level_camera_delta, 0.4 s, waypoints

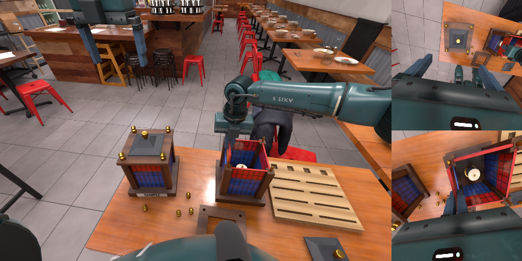R 114 408 383, 1 100 0, 99 -1 -11, 5. L -183 129 402, 0 100 0, 99 0 -17, 110. Base. Camera 639, 0 66 75, 100 0 0

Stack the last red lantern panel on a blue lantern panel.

R501537500500500501495 L500501500 B500500500
